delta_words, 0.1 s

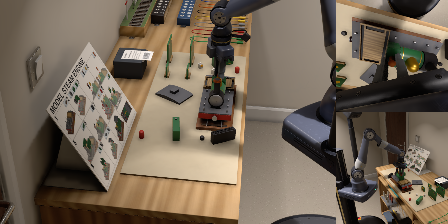R 175 922 1683, 0 100 1, 36 1 -93, 19. Base. Camera 1904, 0 54 84, 100 0 0

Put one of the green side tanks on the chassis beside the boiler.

R up 14 tipaway 0 B500500500
